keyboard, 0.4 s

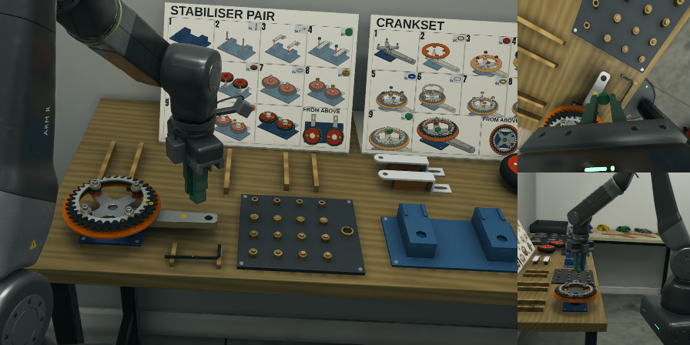R -73 640 853, 1 100 0, 54 0 -84, 21. Base. Camera 737, 3 57 82, 100 -5 0

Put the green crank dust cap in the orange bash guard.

> a93 f1 w9 q16 x21
